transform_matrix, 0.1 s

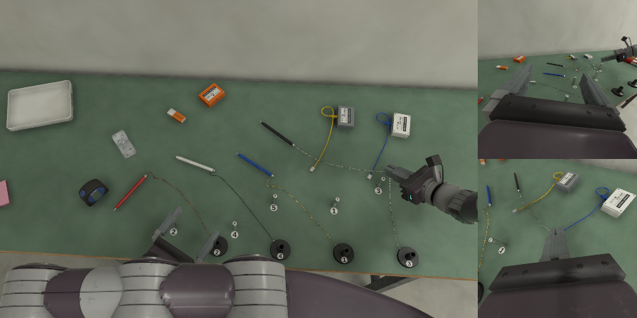R 532 -62 924, 47 67 -58, 82 -57 1, 2. L 192 367 1035, 97 -23 -7, -23 -97 -6, 94. Camera -10 176 1922, 40 15 -90, 33 -94 -2
right matrix: 0.325 0.823 0.466 0.532 0.478 -0.568 0.670 -0.062 0.816 0.005 -0.578 0.924; gripper: 0.002
left matrix: 0.053 -0.231 0.972 0.192 -0.078 -0.971 -0.226 0.367 0.996 -0.064 -0.070 1.035; gripper: 0.094

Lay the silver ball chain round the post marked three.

right matrix: 0.326 0.823 0.466 0.536 0.477 -0.569 0.670 -0.064 0.816 0.004 -0.578 0.905; gripper: 0.006
left matrix: 0.053 -0.231 0.972 0.192 -0.079 -0.971 -0.226 0.367 0.995 -0.065 -0.069 1.035
